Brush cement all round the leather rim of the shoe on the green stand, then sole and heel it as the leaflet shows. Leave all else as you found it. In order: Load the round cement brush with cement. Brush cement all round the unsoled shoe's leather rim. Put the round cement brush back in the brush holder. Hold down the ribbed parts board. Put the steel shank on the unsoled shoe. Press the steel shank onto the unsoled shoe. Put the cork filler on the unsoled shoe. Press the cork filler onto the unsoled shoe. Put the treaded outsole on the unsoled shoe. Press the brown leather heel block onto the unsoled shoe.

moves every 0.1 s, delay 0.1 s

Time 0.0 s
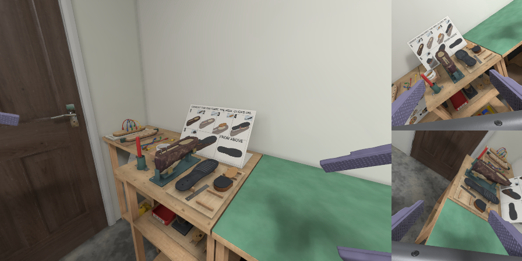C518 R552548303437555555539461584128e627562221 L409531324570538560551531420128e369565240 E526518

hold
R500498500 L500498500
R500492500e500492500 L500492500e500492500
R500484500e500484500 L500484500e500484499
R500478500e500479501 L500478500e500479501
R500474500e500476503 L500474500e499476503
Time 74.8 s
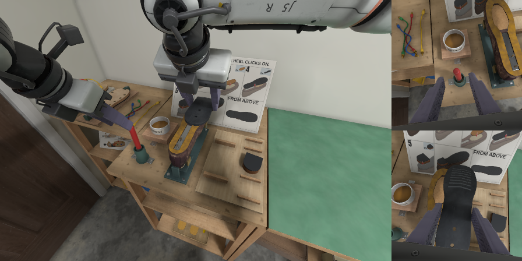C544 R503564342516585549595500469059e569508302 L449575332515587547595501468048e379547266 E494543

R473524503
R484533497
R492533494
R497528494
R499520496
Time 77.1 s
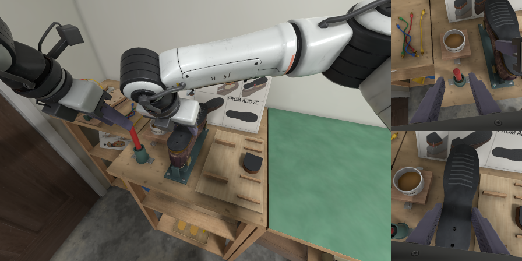C544 R492587341516585550595500470059e556519306 L449575332515587547595500468048e379547266 E494543

R500505500
R500503500500500500517
R500502500
hold
hold
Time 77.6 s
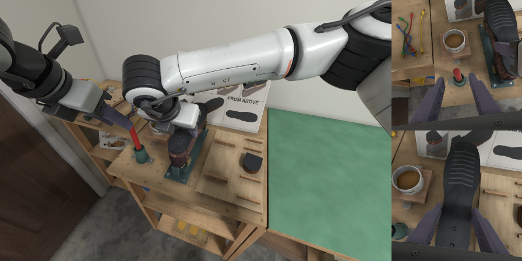C544 R492589341516585550595500470061e556520307 L449575332515587547595500468048e379547266 E494543

hold
hold
R500495500
R500488500
R503481499499500500497
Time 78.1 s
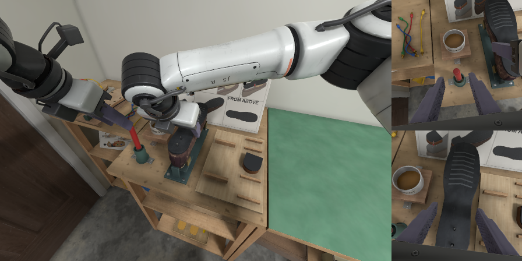C544 R492588340516585550595500470076e556520307 L449575332515587547595500468048e379547266 E494543

R509479498498501501500
R520487497496502502500
R531496495493503502500
R541502494491503503500
R546506492489503504500e550505495
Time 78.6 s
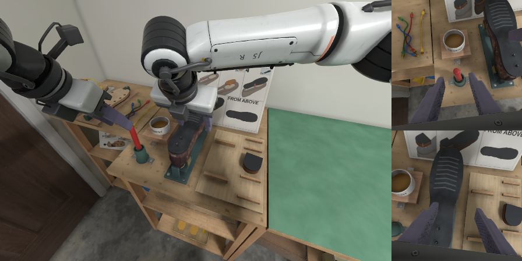C544 R505581338514590541594501467073e571517306 L449575332515587547595500468048e379547266 E494543

R548508491488504504500
R548510491488504504500
R546515491488504504500
R544519491488504504500
R541525492488504504500
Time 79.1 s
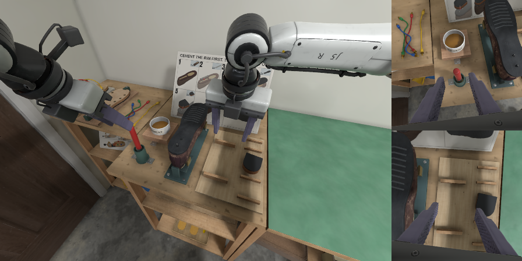C544 R531589334508598519592501460073e598525299 L449575332515587547595500468048e379547266 E494543

R538528493489504505500
R533529494490504504500
R528526494491503504500
R520519496494502503500
R512511497497502501500
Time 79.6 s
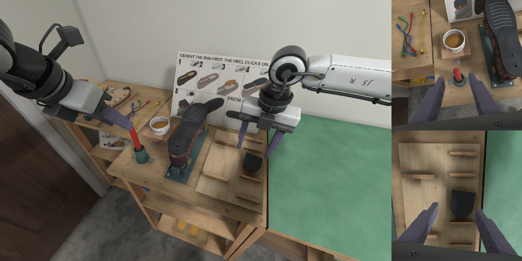C544 R547602331500600502589501455073e611534292 L449575332515587547595500468048e379547266 E494543

R505505499499501500500
hold
hold
hold
R499505500
R499512500
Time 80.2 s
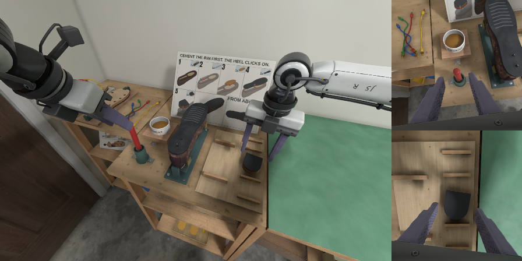C544 R549604330500600501589500454073e613536291 L449575332515587547595500468048e379547266 E494543

R500522500e498505502
R501527501
R501523500
R500515500500499500500
R499507500
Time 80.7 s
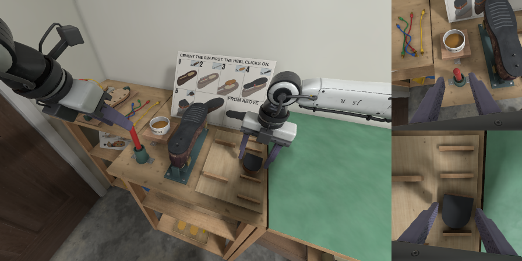C544 R549616330500600500589500454073e613539291 L449575332515587547595500468048e379547266 E494543

R500502500500500500500
hold
R500500500500500500475
R500500500
hold
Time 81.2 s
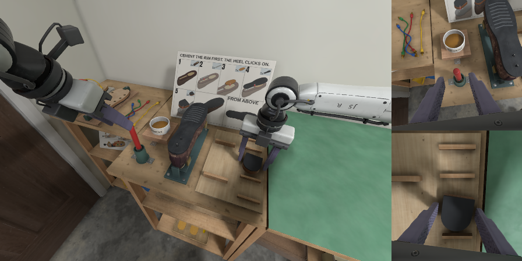C544 R549617330500600500589500454072e613540291 L449575332515587547595500468048e379547266 E494543

hold
hold
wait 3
R500493500
R499485500
R496474500
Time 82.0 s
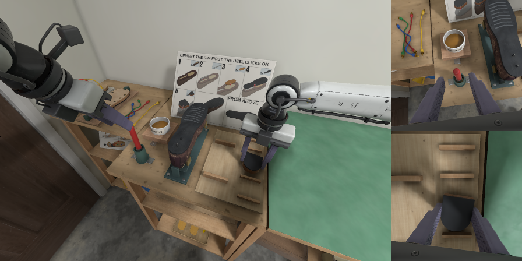C544 R549614330500600500589500454057e613539291 L449575332515587547595500468048e379547266 E494543

R490466499
R478464497500498500500
R467465496500497500500
R461466496499497500500e470480518
R459467495499496500500
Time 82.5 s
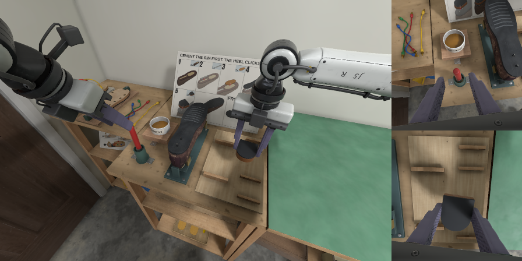C544 R538597329500600500590500457057e607532295 L449575332515587547595501468048e379547266 E494543

R457470495500496500500
R455474495500497500500
R452480495500496500500
R449486494500496501500
R449494494501497501500
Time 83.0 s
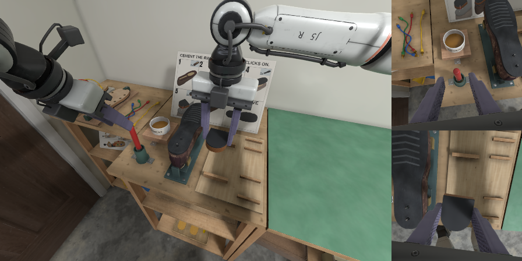C544 R510582325501600499593499464057e581522305 L449575332515587547595501468048e379547266 E494543

R450499494501497501500
R456502495500497501500
R465502496500498501500
R477502497500498501500
R486501498
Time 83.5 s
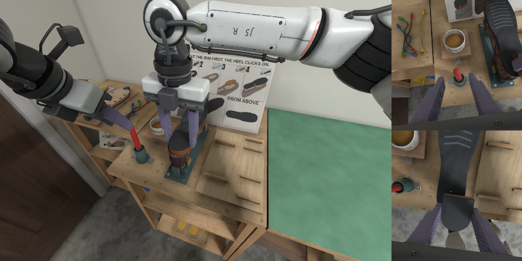C544 R488582323500600500595500469057e562522308 L449575332515587547595501468048e379547266 E494543

R492501499
R495500500
hold
hold
R501500500
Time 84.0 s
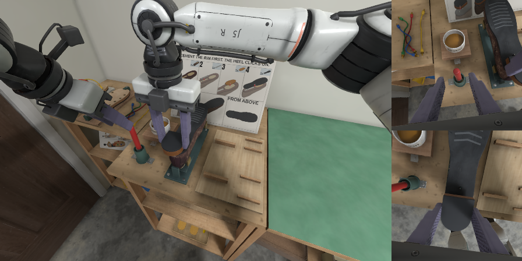C544 R486583322500600500595500469057e559522308 L449575332515587547595500468048e379547266 E494543

hold
R500500501
R502501505
R504501509
R505501513
R505502515
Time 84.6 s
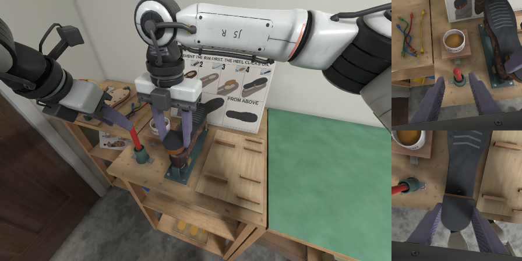C544 R487583325500600499595500469057e560522308 L449575332515587547595500468048e379547266 E494543

R503504511
R501506505501500500500
R500505501
R500504500
hold
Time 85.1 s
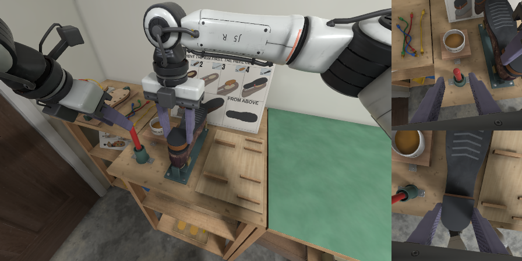C544 R488585329500600500595500469057e560524308 L449575332515587547595500468048e379547266 E494543

hold
hold
R500503500
R500505500
R501507501
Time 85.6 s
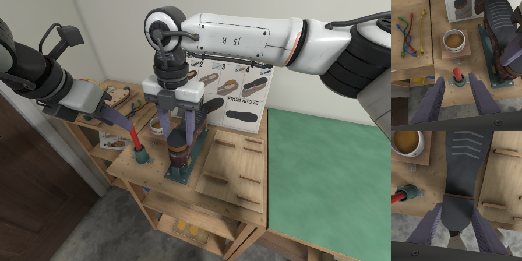C544 R488587329500600500595500469057e560524308 L449575332515587547595500468048e379547266 E494543

R500510500
R500513500
R500517500
R500519500
R501522500
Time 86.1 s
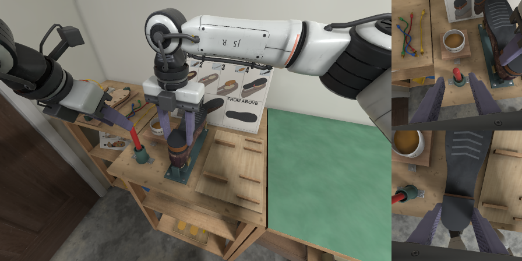C543 R488587330499600501595501469057e560525309 L449575332515587548595501468048e379547267 E494543

hold
hold
R500518501
R500514501
R500509500
R501504500
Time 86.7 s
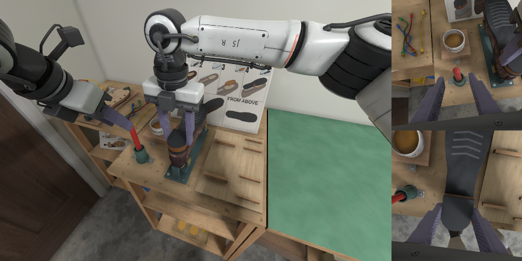C543 R488587330500600500595500469057e560525309 L449575332515587547595501468048e379547267 E494543

R500500500
R500497501
hold
R500497500500500500500
hold
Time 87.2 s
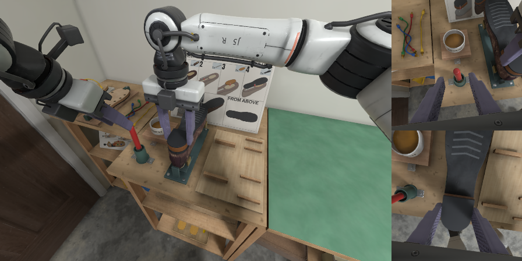C544 R488586329500600499595500469057e560524308 L449575332515587547595500468048e379547266 E494543

hold
R500499500
R500501500501500500527
hold
hold
hold
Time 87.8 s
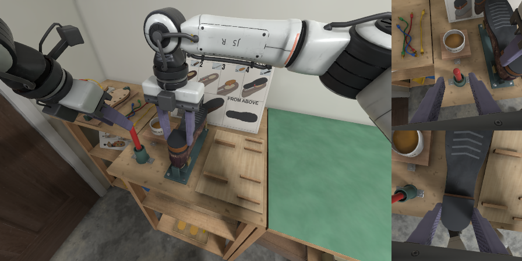C544 R488587329500600500595500469057e560524308 L449575332515587547595500468048e379547266 E494543

hold
hold
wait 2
R500499500
R500494500
R501488500
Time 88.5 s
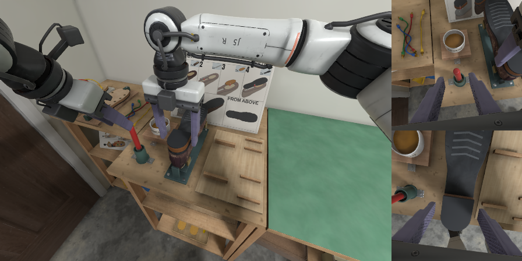C544 R488585329500600500595500469084e560524308 L449575332515587547595500468048e379547266 E494543

R505480498501500499500
R511475496504500499500
R522477491509500497500
R534483488513500495500e530476489
R541486485515500495500e536478487
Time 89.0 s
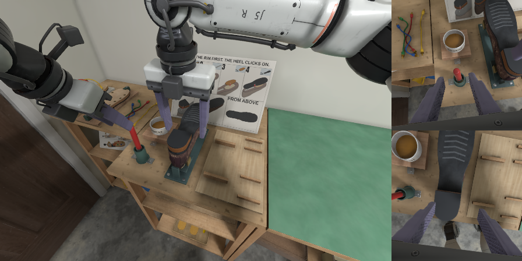C544 R498574326504599513595500469084e569514305 L449575332515587547595500468048e379547266 E494543

R543488484515500495500e536483486
R541489485515500494500
R537490487513500495500
R526493490509500496500
R516496494505501497500
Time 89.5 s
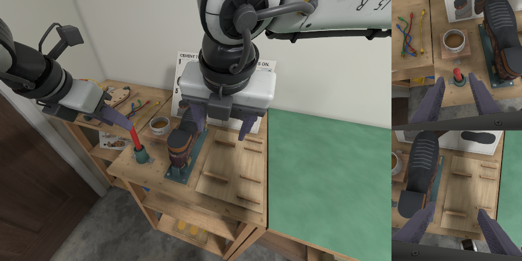C544 R517569319511592537595501470084e584508299 L449575332515587547595500468048e379547266 E494543

R507498498
R502500499500500499500
R500500500
hold
hold
hold
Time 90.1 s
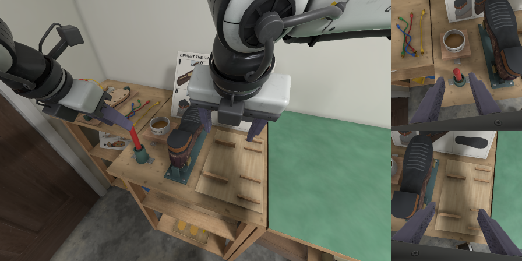C544 R520568318513591540595500469084e586506297 L449575332515587547595500468048e379547266 E494543

hold
hold
hold
hold
hold
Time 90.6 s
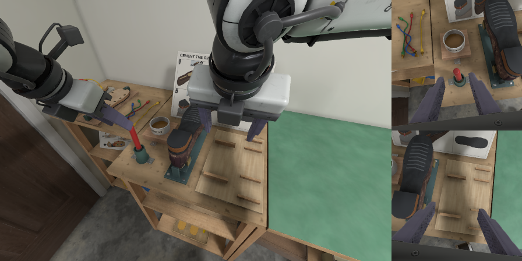C544 R520568318513591540595500469084e586506297 L449575332515587547595500468048e379547266 E494543

hold
hold
hold
hold
hold
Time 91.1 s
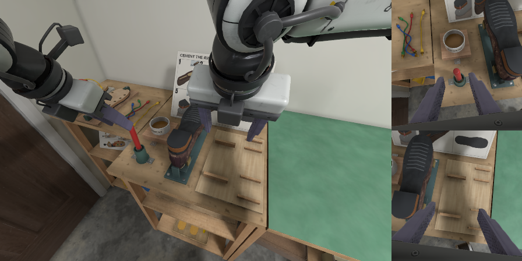C544 R520568318513591540595500469084e586506297 L449575332515587547595500468048e379547266 E494543

done
